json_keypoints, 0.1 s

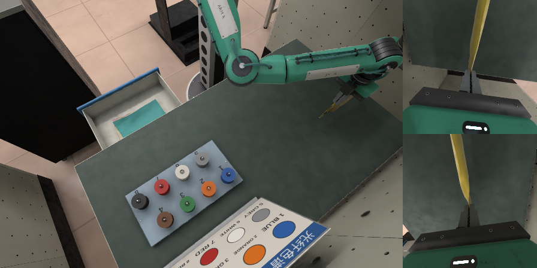R 644 -26 972, 1 0 -100, 100 -2 1, 2. L 646 194 972, 0 0 -100, -100 1 0, 2. Base. Camera 727 -662 1610, -36 22 -91, 56 83 -2
{"right": {"points": [642.9, -26.8, 1092.1, 632.8, -26.1, 972.0, 655.2, -26.4, 972.2]}, "left": {"points": [645.0, 194.0, 1091.6, 634.4, 194.0, 971.5, 656.8, 193.7, 971.7]}, "base": [0.0, 0.0, 0.000]}

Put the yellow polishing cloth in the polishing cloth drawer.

{"right": {"points": [617.7, -38.6, 1092.1, 607.2, -38.1, 972.0, 630.3, -38.2, 972.2]}, "left": {"points": [619.8, 182.2, 1091.5, 608.7, 182.0, 971.4, 631.8, 181.9, 971.5]}, "base": [0.1, 0.2, 0.000]}
